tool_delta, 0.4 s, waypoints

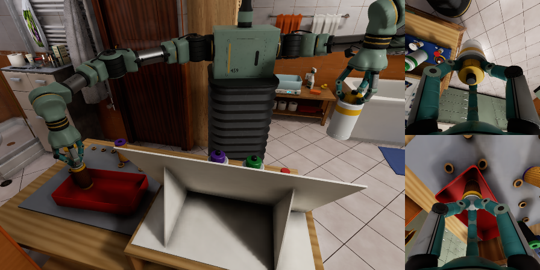R -471 489 574, 0 100 0, 96 0 27, 10, tips 0 -14 146, 10 6 146, -12 6 146. L 484 272 625, 0 100 1, 82 -1 57, 38, tips 0 25 145, 24 -14 146, -25 -13 146. Base. Camera 626, -1 55 83, 100 2 0

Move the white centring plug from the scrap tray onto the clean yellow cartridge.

R543483456500500500490t500516492i481489486m520489487 L500500499500500500485t502473486i456522463m543517470 B500500500
